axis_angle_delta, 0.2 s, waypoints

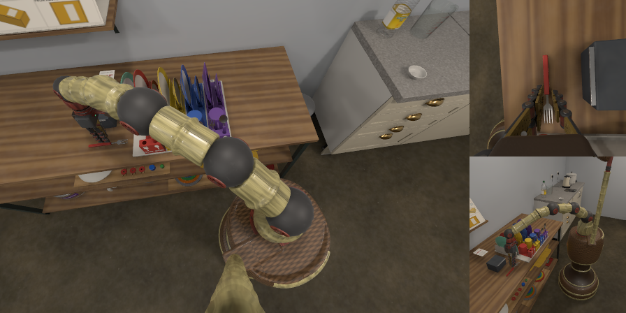R 686 516 58, -2 19 -98, 95 -30 -8, 18. Base. Camera 32 171 837, 36 -18 -92, -43 -90 1

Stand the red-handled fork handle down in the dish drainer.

position: -0.2 0.4 -2.2; rotation: -0.15 0.15 0.98 0.5; gripper: 2.8
base: 0.0 0.0 0.0
